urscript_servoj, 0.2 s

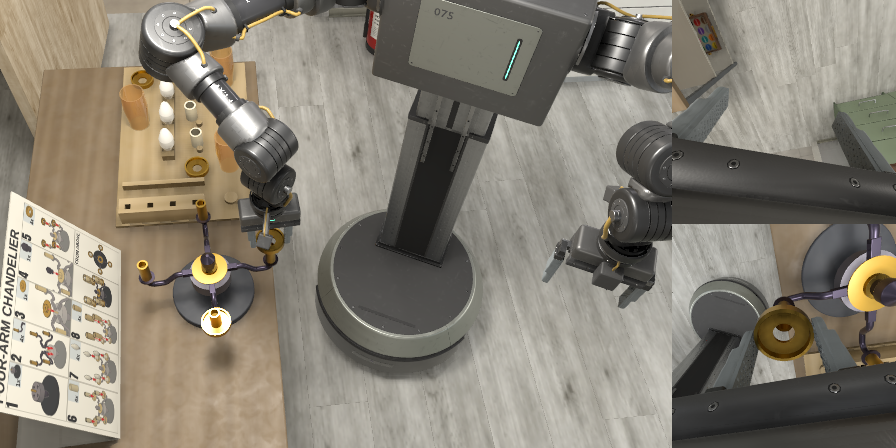R joints 96 36 -113 111 -71 -2 -46, 478 -254 199, 0 0 -100, 51 -86 0, 57. L joints 134 34 -124 105 -74 32 155, 506 292 444, 0 0 -100, 0 100 0, 110. Torso joints 894. Base. Camera 1109 33 1369, -52 -13 -85, -34 94 6
servoj([1.6836, 0.6229, -1.9681, 1.9424, -1.2316, -0.0328, -0.8109]) # right
rq_move(123) # right
servoj([2.3375, 0.5915, -2.1638, 1.8317, -1.2983, 0.5647, 2.6999]) # left
rq_move(0) # left
set_torso([0.894])
set_base([0.000, 0.000, 0.0000])

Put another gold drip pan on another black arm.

servoj([1.6681, 0.6201, -1.9711, 1.9361, -1.2225, -0.0488, -0.8154]) # right
rq_move(141) # right
servoj([2.3373, 0.5938, -2.1651, 1.8306, -1.2981, 0.5645, 2.6968]) # left
set_base([0.000, 0.000, 0.0001])
